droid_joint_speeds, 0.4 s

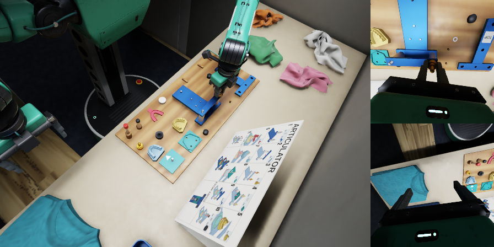R joints 7 107 6 110 111 -96 20, 429 -522 1086, 0 0 -100, 0 100 0, 110. L joints 92 24 -94 92 91 -87 60, 604 56 907, 0 0 -100, 14 99 0, 22. Torso joints 564. Base. Camera 805 -488 1612, -26 42 -87, 77 63 7

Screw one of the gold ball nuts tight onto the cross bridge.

[0.01, -0.03, -0.03, 0.02, -0.03, 0.01, 0.01, 0.00, -0.03, 0.01, 0.01, 0.02, -0.04, 0.03, -2.06, 1.00, 0.016, 0.000, 0.000, 0.000]
